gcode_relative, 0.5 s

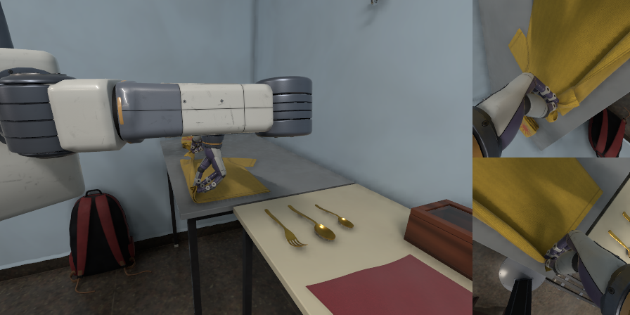R 429 -88 827, -59 34 -74, 64 -37 -68, 0, tips 15 40 125, 22 51 126, 4 51 125, -12 47 122, -28 49 109. L 609 144 864, -16 69 -71, -70 43 57, 0, tips 14 -40 124, 22 -48 125, 4 -52 127, -12 -47 122, -27 -49 109. Camera -11 -629 1142, 72 62 -31, 65 -76 0

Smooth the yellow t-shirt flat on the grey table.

T1 G91 G1 X5.7 Y-3.4 Z-6.4 A4.3 B7.5 C0.3 S0.1
T2 G91 G1 X22.9 Y-12.5 Z-24.2 A-2.9 B12.3 C-6.3 S0.0
